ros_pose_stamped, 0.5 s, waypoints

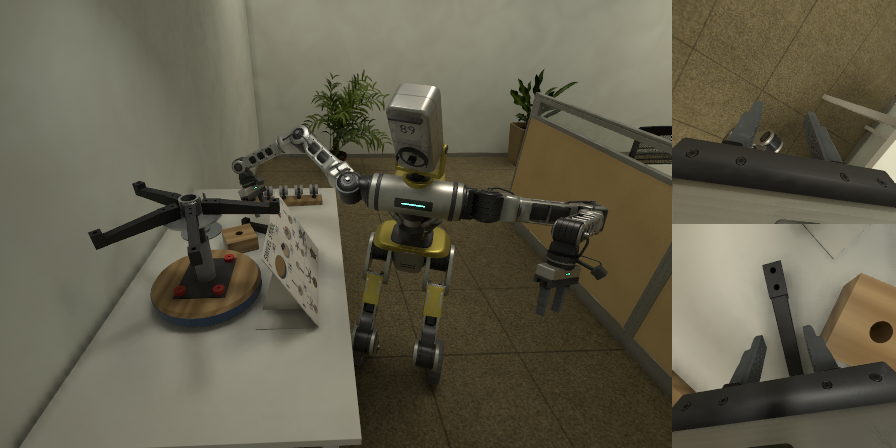R -54 -630 102, 8 38 -92, 98 -19 0, 48. L 320 389 176, 29 0 -96, 63 -75 19, 52. Base. Camera 1157 56 839, -83 -24 -51, -29 96 1
right_pose: {position: {x: -0.0538, y: -0.6303, z: 0.1016}, orientation: {x: -0.755, y: -0.625, z: -0.153, w: 0.125}}
right_gripper: {position: 0.0475}
left_pose: {position: {x: 0.3196, y: 0.3889, z: 0.1755}, orientation: {x: 0.926, y: 0.348, z: 0.136, w: 0.050}}
left_gripper: {position: 0.0518}
base: {forward: 0.0000, left: 0.0000, turn_left: 0.000}

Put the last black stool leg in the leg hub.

right_pose: {position: {x: -0.0471, y: -0.5950, z: 0.0186}, orientation: {x: -0.755, y: -0.626, z: -0.153, w: 0.125}}
base: {forward: -0.0002, left: -0.0001, turn_left: 0.000}
